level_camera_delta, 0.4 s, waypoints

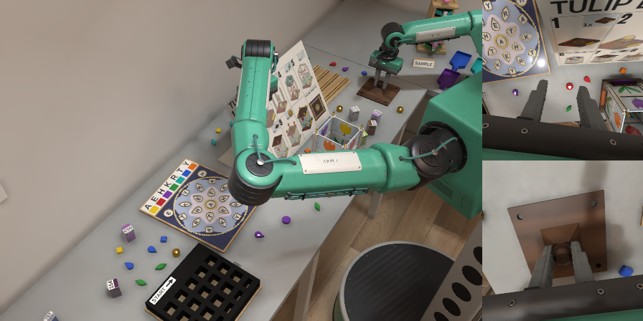R 522 1135 1465, 0 100 -1, -82 0 58, 23. L 38 914 1033, 0 100 -1, 77 1 64, 40. Base. Camera 1176, -1 73 68, 100 1 0

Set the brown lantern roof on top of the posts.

R500492501500501499477 L500500500 B500500500
